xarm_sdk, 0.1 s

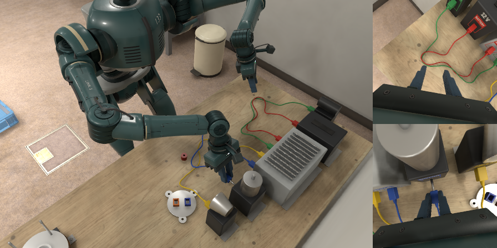R 598 -78 832, 34 0 -94, 0 -100 -1, 17. L 425 272 895, 31 21 -93, 58 -82 1, 42. Base. Camera 851 -531 1653, -46 47 -75, 70 72 2
right.set_servo_cartesian([597.6, -77.5, 832.4, -179.6, -19.9, -0.4])
right.set_gripper_position(130)
left.set_servo_cartesian([424.6, 272.4, 895.2, 179.3, -22.0, 35.4])
left.set_gripper_position(323)
base.move(0.0, 0.0, 0.0)

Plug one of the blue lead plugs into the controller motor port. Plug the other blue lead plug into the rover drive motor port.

right.set_servo_cartesian([602.7, -77.0, 832.5, -179.6, -19.9, -0.4])
right.set_gripper_position(0)
base.move(0.1, 0.0, 0.0)
